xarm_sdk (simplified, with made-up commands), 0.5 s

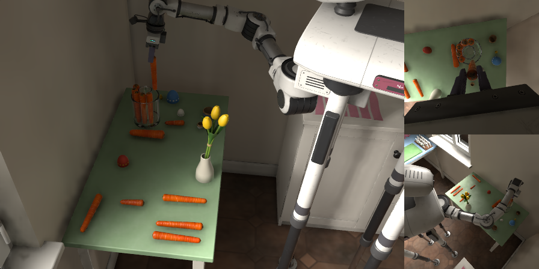R 841 -93 317, 16 5 -99, 43 -90 2, 24. Base. Camera 60 1077 1161, 32 -68 -67, -89 -45 3
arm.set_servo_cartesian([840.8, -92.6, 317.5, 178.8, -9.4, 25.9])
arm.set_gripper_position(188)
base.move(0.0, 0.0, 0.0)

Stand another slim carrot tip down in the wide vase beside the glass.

arm.set_servo_cartesian([840.8, -92.0, 221.1, 178.8, -9.4, 25.7])
arm.set_gripper_position(147)
